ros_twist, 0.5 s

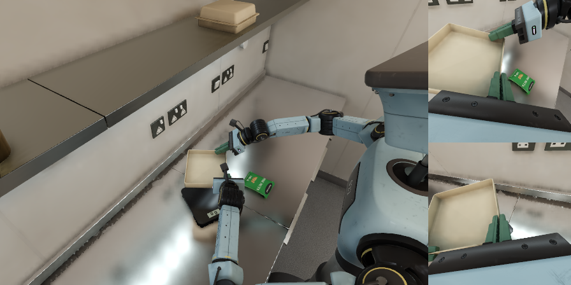R 581 -225 1154, 71 37 -60, 47 -88 0, 3. L 480 -113 1153, 41 -77 -49, -88 -47 0, 3. Camera 228 498 1917, 34 -66 -66, -88 -48 3

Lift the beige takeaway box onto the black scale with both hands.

right_twist: {linear: {x: 0.061, y: -0.021, z: -0.190}, angular: {x: -0.01, y: 0.01, z: 0.02}}
right_gripper: {position: 0.005}
left_twist: {linear: {x: 0.062, y: -0.025, z: -0.189}, angular: {x: 0.00, y: 0.00, z: 0.02}}
left_gripper: {position: 0.005}
